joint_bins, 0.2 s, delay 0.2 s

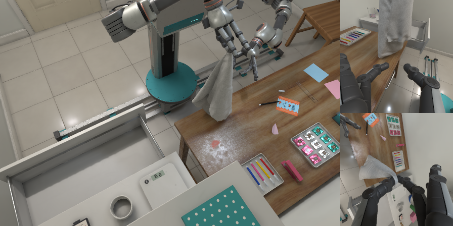R joints 126 31 -80 99 93 -91 74, 619 -125 1235, 61 16 -78, 79 -10 60, 0, tips 0 -8 144, 23 83 143, 0 6 149, -23 78 145. L joints 76 58 -83 112 -68 27 -124, 538 77 914, 32 -85 -42, -93 -36 0, 32, tips 0 26 145, 23 -102 129, 0 -24 147, -23 -102 129. Torso joints 529. Base. Camera 1056 -612 1857, -43 24 -87, 48 88 1

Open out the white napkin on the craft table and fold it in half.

129 126 129 123 129 126 119 0 128 128 128 128 128 128 128 128 128 128 128 128 127 126 130 126 131 130 124 65 128 128 128 128 128 128 128 128 128 128 128 128 128 128 128 128
